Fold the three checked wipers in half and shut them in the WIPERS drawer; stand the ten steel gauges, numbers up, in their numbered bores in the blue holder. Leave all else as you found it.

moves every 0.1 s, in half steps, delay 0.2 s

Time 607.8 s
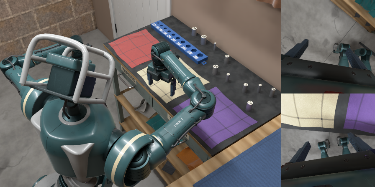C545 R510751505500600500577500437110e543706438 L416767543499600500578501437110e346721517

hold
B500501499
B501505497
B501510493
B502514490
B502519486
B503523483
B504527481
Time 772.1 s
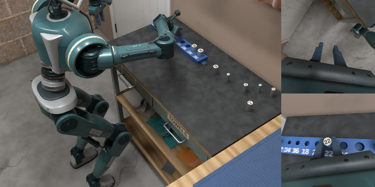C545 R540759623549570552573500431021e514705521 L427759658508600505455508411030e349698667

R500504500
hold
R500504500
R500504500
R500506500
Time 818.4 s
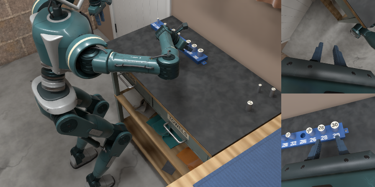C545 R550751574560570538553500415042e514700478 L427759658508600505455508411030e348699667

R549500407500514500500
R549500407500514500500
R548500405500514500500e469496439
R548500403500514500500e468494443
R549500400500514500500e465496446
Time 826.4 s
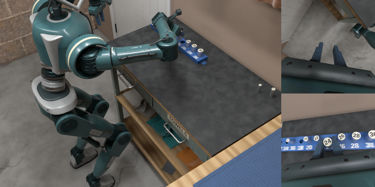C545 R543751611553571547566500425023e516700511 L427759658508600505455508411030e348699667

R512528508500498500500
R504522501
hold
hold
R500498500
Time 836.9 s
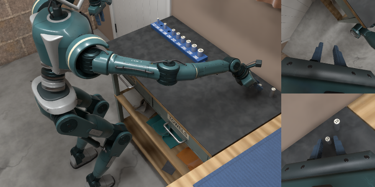C545 R623762514570571508512500401028e515708485 L427759658508600505455508411030e348699667

R508508500
R502504502
hold
R500500500500500500478
hold
hold
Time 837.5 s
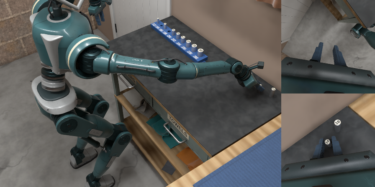C545 R625764514570571508512500401022e516710489 L427759658508600505455508411030e348699667

hold
hold
hold
R498484500
R492468502
R475454507502498500500
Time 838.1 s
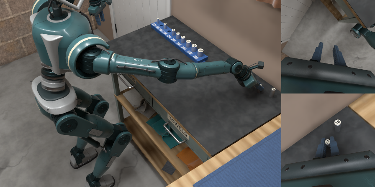C545 R625763514570571508512500401013e516709488 L427759658508600505455508411030e348699667

R455454517502494500500
R438460529500492500500
R428468539500490502500
R426480546500490502500
R426490550500488500500
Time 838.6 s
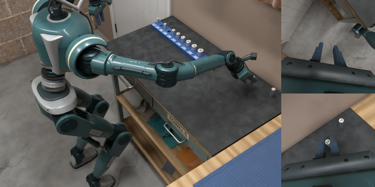C545 R613752519570570512517500401013e513701472 L427759658508600505455508411030e348699667

R427494553500488500500e491488473
R426496558500488502500e491490484
R423496562500488502500e496494491
R422498567500486500500e497496495
R422496571500486500500
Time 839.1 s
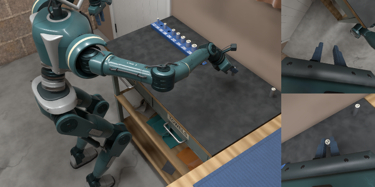C545 R593750534568571519527500404013e510699465 L427759658508600505455508411030e348699667

R423498573500486500500
R426498578500486500500
R428498580500486500500
R433498583500488500500
R435500584500488502500
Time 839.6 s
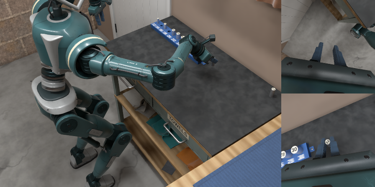C545 R573750554566570528539500408013e511698469 L427759658508600505455508411030e348699667

R438500586500488502500
R438500586500488500500e518496560
R438500586500488500500e515492564 Le500500500
R440500586500488500500
R440500586500488500500
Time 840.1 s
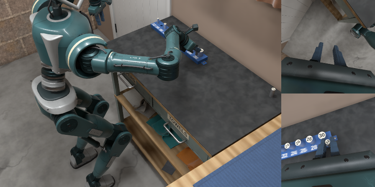C545 R556749577562570535548500413013e516697484 L427759658508600505455508411030e349698667

R438496588500488500500
R438500588500488500500
R440500588500488500500
R442500587500490500500
R442498587500490500500
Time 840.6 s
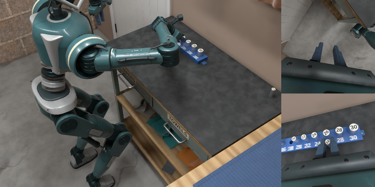C545 R540749600558571541558500418013e517698504 L427759658508600505455508411030e348699667

R442498585500488500500
R444498585502488500500
R446498584502488500500
R446498586500490500500
R449496592500490500500
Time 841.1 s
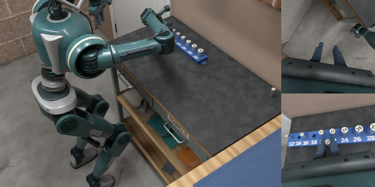C545 R525749623553571547565500424013e513699525 L427759658508600505455508411030e348699667

R452496597500492500500
R462496593500492500500
R472496585502492500500
R495502568502492500500
R515512552502494500500
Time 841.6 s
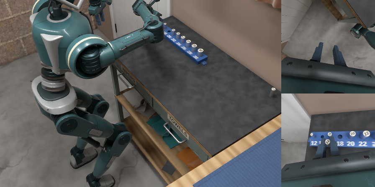C545 R514748647550571550571500430013e501700547 L427759658508600505455508411030e349699667

R528526537500496500500
R528536527500496500500
R519534514
R509526504
R502514500
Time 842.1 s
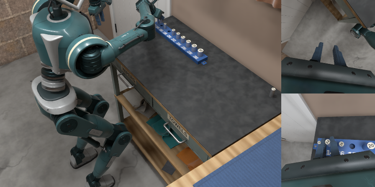C545 R519755657547571552574500432013e494705554 L427759658508600505455508411030e348699667

hold
hold
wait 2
R500500498
R500502498
R500502500
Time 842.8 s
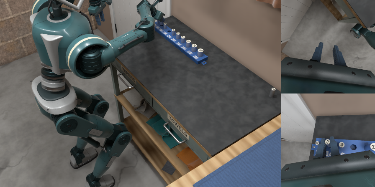C545 R519757657548571552574500433013e494706554 L427759658508600505455508411030e348699667

R500504500
R498504500
hold
R500502500
R500504500
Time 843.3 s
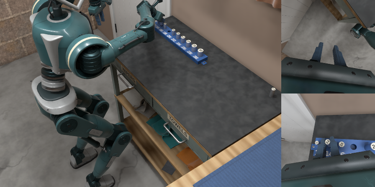C545 R519758657548571552574500433013e494707554 L427759658508600505455508411030e348699667

hold
R500502500
R500502500
R500504500
hold
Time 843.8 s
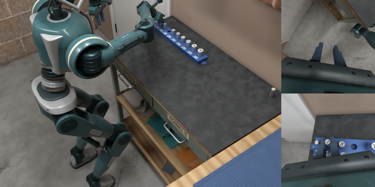C545 R519758657548571552574500433013e494707554 L427759658508600505455508411030e348699667

R500502500
R500502500
R500504500
R500506500
R500506500
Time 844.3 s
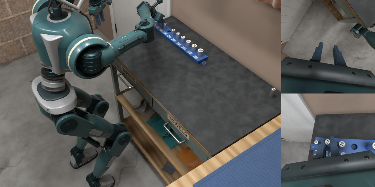C545 R519759657548571552574500433013e494708554 L427759658508600505455508411030e348699667

R500506500
R500506500
R500506500
R500506500
R500506500
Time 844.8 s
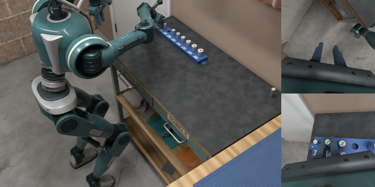C545 R519761657548571552574500433013e493708554 L427759658508600505455508411030e348699667

R500504500
R500504500
R500504498
R500504498
R500504500
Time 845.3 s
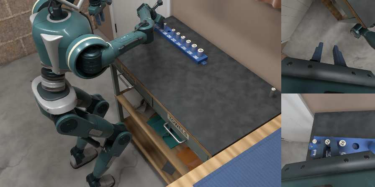C545 R519762657548571552574500433013e493709555 L427759658508600505455508411030e348699667

R500504500
R500506500
R500508500
hold
R500500500
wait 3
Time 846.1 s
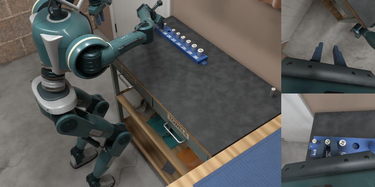C545 R519762657548571552574500433013e493709555 L427759658508600505455508411030e348699667

hold
hold
R500500500500500500510
R500500500500500500506
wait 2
R500498498
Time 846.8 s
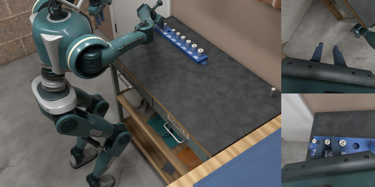C545 R519762657548571552574500433019e493709555 L427759658508600505455508411030e348699667

R497492495
R492482491
R487474486
R484468481
R479466476
R474466473
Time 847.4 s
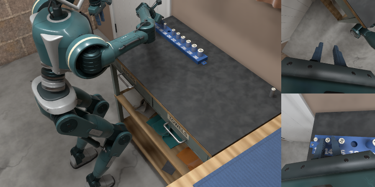C545 R517758655548571552574500433019e497706552 L427759658508600505455508411030e348699667

R474472471
R478480474
R487490486
R495498497
hold
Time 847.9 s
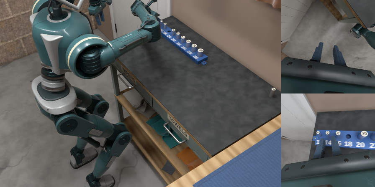C545 R511751648548570553574500433019e501701547 L427759658508600505455508411030e348699667

hold
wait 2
B500497500
B500491500
B499483500
B499476501
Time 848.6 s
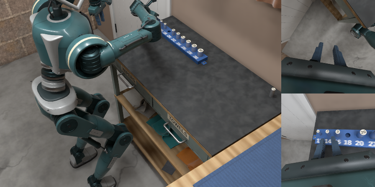C545 R511751647548571552574500433019e502701546 L427759658508600505455508411030e349699666

B499471501
B499468501
B499467501
B499467501
B499470501
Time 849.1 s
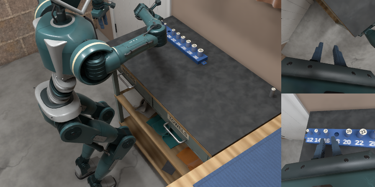C545 R518751635547571552574500433019e509701533 L434759646508600505455508411030e357699653

B499475500
B500481500
B500487500
hold
hold
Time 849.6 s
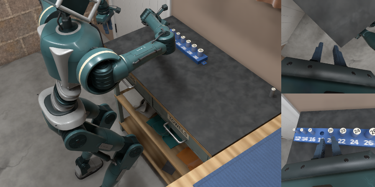C545 R525751624547571553574500433019e516701522 L441759634508600505456508411030e363699642

hold
R500500500
hold
hold
hold
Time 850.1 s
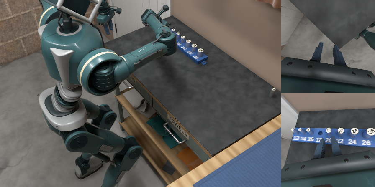C545 R525751623547571553574500433019e516701522 L441759633508600505456508411030e363699642

R515500474500504500517
R532500447500508500500
R543500432500510500500
R543500430500510500500
R545502428500510500500
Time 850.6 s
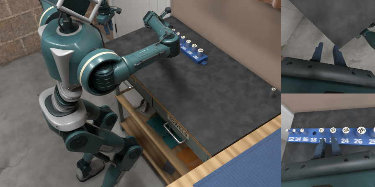C545 R530751614550571551571500430019e521700515 L441759633508600505456508411030e363699642

R548502425498512500500
R550500425498512500500
R550500425500512500500
R553500420500512500500
R555500418498512500500
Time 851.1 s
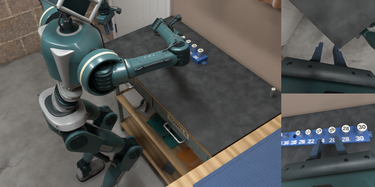C545 R543751594555571545563500423036e529699498 L441759633508600505456508411030e363699642

R557500419498512500500
R559502419500514500500
R561502416500514500500
R561502416500514500500
R565500418500512500500
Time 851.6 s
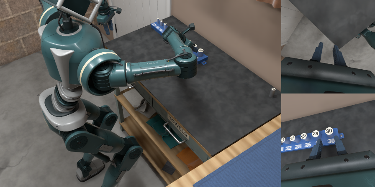C545 R558751572559571538554500416036e532698478 L441759633508600505456508411030e363699642

R567500419500512500500
R569500419500514500500
R567502419500514500500
R567502419498514500500
R568502421498514500500
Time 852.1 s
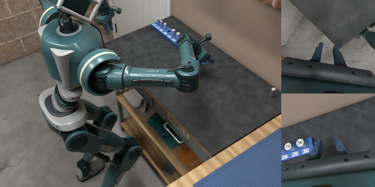C545 R576751550564571531544500410036e531698460 L441759633508600505456508411030e363699642

R572500420500512498500
R574502420500510500500
R578502419500510500500
R580502423500512500500
R581502427500512500500e495498485
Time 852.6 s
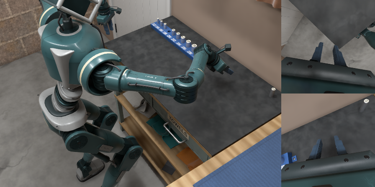C545 R595752529566571524534500406036e528699449 L441759633508600505456508411030e363699642

R580502431500510500500e498496492
R577502438500510498500e502500502
R572504445500510498500e506506511
R565504456500510500500e507504517
R558504466500510500500
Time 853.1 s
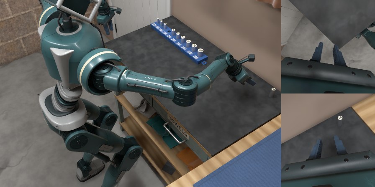C545 R616753511569571517524500403036e528699448 L441759633508600505456508411030e363699642

R553508477
R548516484500506498500
R545524491500506500500
R540526498500504500500
R524518499
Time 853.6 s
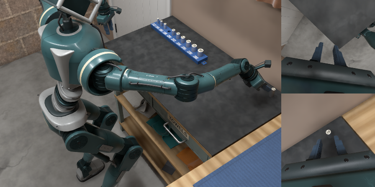C545 R630756505569571513518500402036e531702457 L441759633508600505456508411030e363699642

hold
hold
hold
R504504501
R509510502500502500500
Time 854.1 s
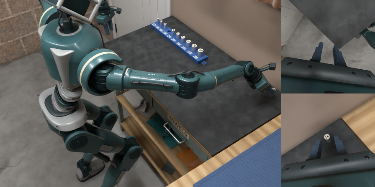C545 R633758505570571512517500402036e531704461 L441759633508600505456508411030e363699642

R513514504
R513512505
R513514504
R513514504500500500490
R513512504
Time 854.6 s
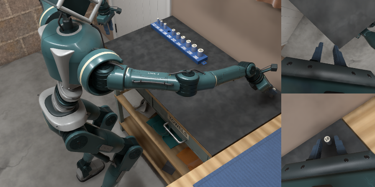C545 R636761506570571511517500401036e532707467 L441759633508600505456508411030e363699642

R511510504
R506508501
hold
hold
R500500500502500498474
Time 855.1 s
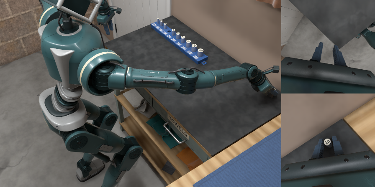C545 R638764506570571512516500401026e532709472 L441759633508600505456508411030e363699642

R500500500
R500500500500500500500
hold
hold
hold
